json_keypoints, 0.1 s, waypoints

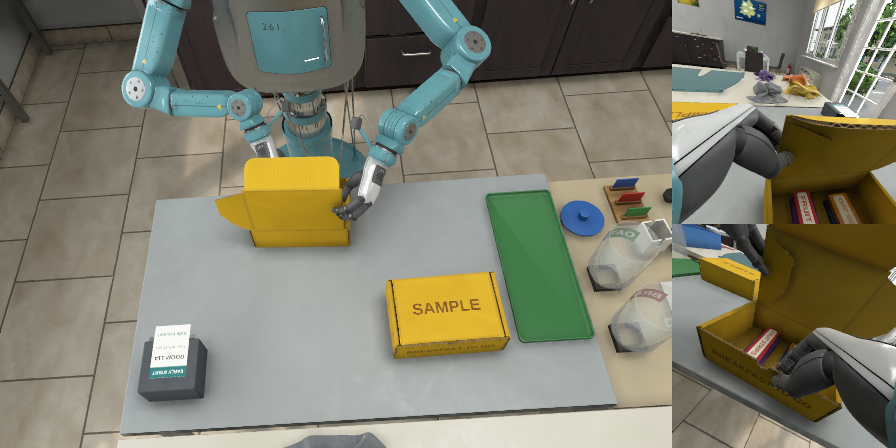R 452 -22 848, 2 38 -92, 100 -1 2, 0, tips 16 41 124, 21 52 126, 5 52 124. L 601 95 943, 9 -76 -64, -99 -12 0, 0, tips 12 -43 120, 19 -55 123, 5 -58 124. Base. Camera 1286 115 1950, -54 -2 -84, 4 100 -5
{"right": {"points": [449.4, -68.5, 958.7, 441.7, -22.2, 847.8, 461.7, -22.4, 848.1], "thumb": [16.1, 40.6, 123.7], "index": [21.0, 51.7, 125.7], "middle": [5.1, 51.7, 123.7]}, "left": {"points": [590.0, 186.0, 1020.1, 591.4, 93.7, 942.9, 611.3, 96.1, 942.9], "thumb": [12.1, -42.9, 120.4], "index": [19.4, -55.1, 123.2], "middle": [4.9, -57.9, 123.9]}, "base": [0.0, 0.0, 0.000]}

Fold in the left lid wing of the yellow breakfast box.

{"right": {"points": [448.7, -66.8, 946.8, 438.7, -22.5, 835.3, 458.9, -22.4, 835.4], "thumb": [20.6, 77.5, 102.3], "index": [18.0, 25.2, 110.7], "middle": [5.0, 41.5, 117.6]}, "left": {"points": [597.5, 187.6, 1020.2, 599.5, 95.3, 942.9, 619.3, 97.9, 942.9], "thumb": [11.7, -42.6, 120.3], "index": [18.5, -55.5, 122.8], "middle": [4.9, -58.3, 123.6]}, "base": [0.2, 0.3, 0.000]}
